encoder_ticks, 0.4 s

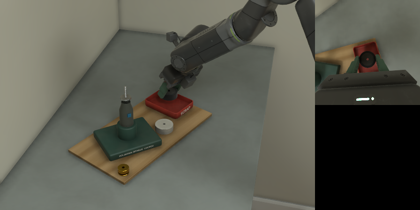R joints 28 51 79 -11 21 -163, 611 -386 67, 40 -29 -87, -59 -81 0, 49. Torso joints 479. Camera 356 798 828, 20 -81 -56, -97 -24 0
2369,2626,2943,1922,2290,195,49,479

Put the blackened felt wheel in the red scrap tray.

2370,2637,2948,1914,2273,203,44,479
